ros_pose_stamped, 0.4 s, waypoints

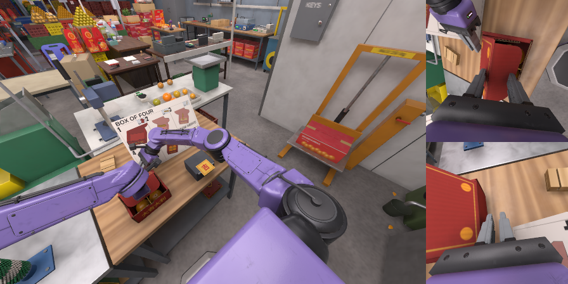R 633 2 868, -7 71 -70, 100 9 0, 15. L 487 16 962, 44 5 -89, -89 -9 -45, 48. Base. Head -38 46. Camera 113 -49 1480, 54 -43 -72, -62 -79 0
right_pose: {position: {x: 0.6329, y: 0.0024, z: 0.8680}, orientation: {x: -0.623, y: -0.680, z: -0.260, w: 0.286}}
right_gripper: {position: 0.0151}
left_pose: {position: {x: 0.4874, y: 0.0160, z: 0.9621}, orientation: {x: -0.723, y: 0.651, z: -0.153, w: 0.171}}
left_gripper: {position: 0.0479}
base: {forward: 0.0000, left: 0.0000, turn_left: 0.000}
head: {pan: -0.667, tilt: 0.806}

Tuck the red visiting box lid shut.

right_pose: {position: {x: 0.6211, y: 0.0012, z: 0.8581}, orientation: {x: -0.621, y: -0.684, z: -0.257, w: 0.283}}
left_pose: {position: {x: 0.4820, y: 0.0152, z: 0.9348}, orientation: {x: -0.723, y: 0.651, z: -0.152, w: 0.172}}
left_gripper: {position: 0.0473}
base: {forward: 0.0002, left: 0.0000, turn_left: -0.001}
